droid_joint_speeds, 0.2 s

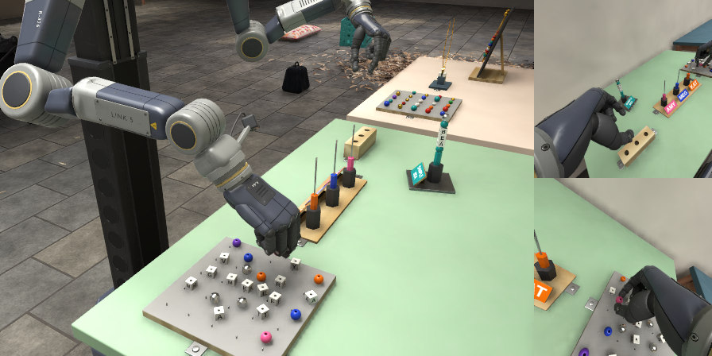R joints 68 31 -79 78 34 -47 7, 532 -269 43, 0 14 -99, 100 1 0, 4, tips 15 33 124, 16 61 125, 6 43 73, -10 40 65, -22 39 59. L joints 67 24 -35 95 62 -92 -30, 451 302 205, 1 -41 -91, -93 33 -15, 18, tips 15 -23 124, 15 -71 126, 6 -43 74, -10 -40 66, -21 -39 59. Torso joints 704. Base. Camera 824 -792 487, -45 76 -47, 86 51 0

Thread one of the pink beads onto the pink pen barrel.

[-0.09, 0.11, 0.16, 0.61, -0.14, -0.63, 0.37, 0.98, 0.000, 0.000, 0.000, 0.000, 0.000, 0.000, 0.000, 0.000, 0.000, 0.000, 0.000, 0.000, 0.000, 0.000, 0.000, 0.00, 0.00, 0.00, 0.00, 0.00, 0.00, 0.00, 0.81, 0.000, 0.000, 0.000, 0.000, 0.000, 0.000, 0.000, 0.000, 0.000, 0.000, 0.000, 0.000, 0.000, 0.000, 0.000, 0.000, 0.000, 0.000, 0.00]
